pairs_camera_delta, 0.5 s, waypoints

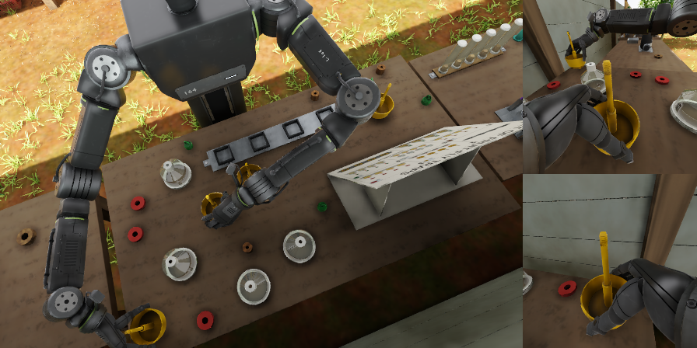R -284 386 704, 70 9 71, 27 88 -38, 80, tips 13 -10 103, 18 84 105, 3 81 105, -11 79 102, -23 79 90. L -135 97 817, -42 1 91, 56 -78 27, 81, tips 12 11 103, 18 -84 106, 3 -81 105, -11 -78 102, -23 -79 90. Base. Camera 841, -8 -38 -92

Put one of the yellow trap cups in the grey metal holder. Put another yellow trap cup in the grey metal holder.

R: position x=+20 y=-78 z=-55 rotation rx=+0.0 ry=+0.1 rz=-0.1 grip=-15 thumb thumb_x=-1 thumb_y=+11 thumb_z=+2 index index_x=+0 index_y=-9 index_z=+2 middle middle_x=+0 middle_y=-6 middle_z=+0 ring ring_x=+0 ring_y=-3 ring_z=+0 little little_x=+0 little_y=+0 little_z=+0 | L: position x=+5 y=-25 z=-58 rotation rx=+0.6 ry=+2.8 rz=+6.4 grip=-14 thumb thumb_x=+1 thumb_y=-15 thumb_z=+4 index index_x=-1 index_y=+6 index_z=+1 middle middle_x=+1 middle_y=+8 middle_z=+0 ring ring_x=+0 ring_y=+2 ring_z=+0 little little_x=+0 little_y=+0 little_z=+0 | base forward=+0 left=+0 turn_left=+0.0
